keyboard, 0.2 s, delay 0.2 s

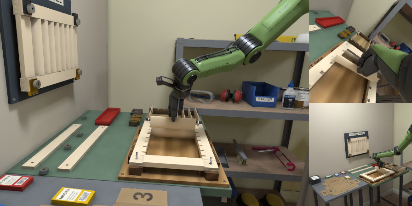R 82 262 871, -2 100 5, 0 -5 100, 0, tips 14 39 124, 23 54 125, 6 55 125, -10 43 56. Base. Camera 364, 1 23 97, 100 -4 0

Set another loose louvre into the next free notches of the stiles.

> f2 s2 x1
